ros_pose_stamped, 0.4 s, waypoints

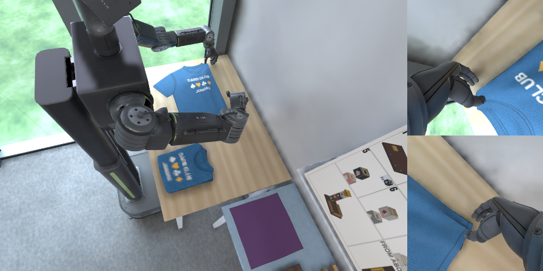R 546 -3 842, -32 1 -95, 95 -1 -32, 31, tips 12 18 105, 17 62 105, 3 62 105, -11 62 103, -23 64 92. L 551 430 841, -33 1 -94, -94 1 33, 33, tips 12 -17 104, 18 -62 105, 3 -63 105, -11 -63 103, -23 -64 92. Base. Camera 110 -511 1803, 22 42 -88, 94 -32 9
right_pose: {position: {x: 0.5457, y: -0.0030, z: 0.8419}, orientation: {x: -0.701, y: -0.694, z: 0.114, w: 0.119}}
right_gripper: {position: 0.0314}
right_thumb: {thumb_x: 0.0122, thumb_y: 0.0176, thumb_z: 0.1047}
right_index: {index_x: 0.0174, index_y: 0.0616, index_z: 0.1053}
right_middle: {middle_x: 0.0032, middle_y: 0.0616, middle_z: 0.1053}
right_ring: {ring_x: -0.0106, ring_y: 0.0621, ring_z: 0.1025}
right_little: {little_x: -0.0232, little_y: 0.0639, little_z: 0.0920}
left_pose: {position: {x: 0.5508, y: 0.4296, z: 0.8408}, orientation: {x: 0.693, y: -0.701, z: -0.120, w: 0.117}}
left_gripper: {position: 0.0333}
left_thumb: {thumb_x: 0.0122, thumb_y: -0.0166, thumb_z: 0.1044}
left_index: {index_x: 0.0177, index_y: -0.0624, index_z: 0.1049}
left_middle: {middle_x: 0.0034, middle_y: -0.0625, middle_z: 0.1050}
left_ring: {ring_x: -0.0108, ring_y: -0.0629, ring_z: 0.1026}
left_little: {little_x: -0.0234, little_y: -0.0645, little_z: 0.0917}
base: {forward: 0.0000, left: 0.0000, turn_left: 0.000}

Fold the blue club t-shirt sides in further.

right_pose: {position: {x: 0.5408, y: -0.0030, z: 0.8707}, orientation: {x: -0.708, y: -0.698, z: 0.071, w: 0.073}}
right_gripper: {position: 0.0391}
right_thumb: {thumb_x: 0.0126, thumb_y: 0.0123, thumb_z: 0.1047}
right_index: {index_x: 0.0174, index_y: 0.0654, index_z: 0.1053}
right_middle: {middle_x: 0.0032, middle_y: 0.0650, middle_z: 0.1054}
right_ring: {ring_x: -0.0106, ring_y: 0.0657, ring_z: 0.1025}
right_little: {little_x: -0.0231, little_y: 0.0678, little_z: 0.0921}
left_pose: {position: {x: 0.5465, y: 0.4297, z: 0.8700}, orientation: {x: 0.699, y: -0.707, z: -0.075, w: 0.074}}
left_gripper: {position: 0.0406}
left_thumb: {thumb_x: 0.0126, thumb_y: -0.0120, thumb_z: 0.1044}
left_index: {index_x: 0.0178, index_y: -0.0668, index_z: 0.1049}
left_middle: {middle_x: 0.0034, middle_y: -0.0668, middle_z: 0.1050}
left_ring: {ring_x: -0.0108, ring_y: -0.0674, ring_z: 0.1026}
left_little: {little_x: -0.0235, little_y: -0.0690, little_z: 0.0918}
base: {forward: -0.0002, left: 0.0002, turn_left: 0.001}
